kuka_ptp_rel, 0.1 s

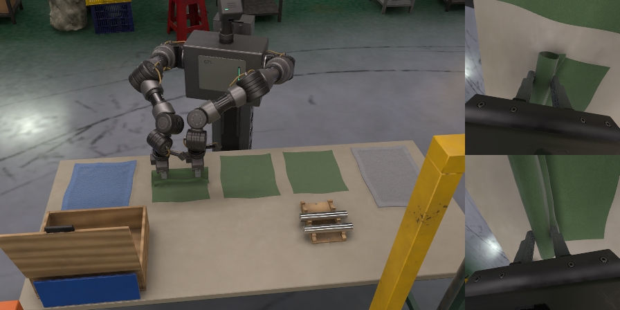R joints 106 -1 -131 62 -73 44 39, 578 -135 61, -26 -9 -96, 91 31 -27, 31. L joints 108 -7 -127 71 -55 44 101, 535 -7 59, -25 -8 -96, 92 30 -26, 31. Torso joints 636. Base. Camera 1856 409 1259, -76 -16 -63, -21 98 1

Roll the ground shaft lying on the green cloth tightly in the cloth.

R: PTP_REL {A1 -0.31, A2 -0.08, A3 0.04, A4 -0.51, A5 0.37, A6 -0.45, A7 0.13}
R: GRIP(21.1)
L: PTP_REL {A1 -0.21, A2 -0.07, A3 -0.31, A4 -0.56, A5 0.19, A6 -0.33, A7 -0.39}
L: GRIP(0.0)
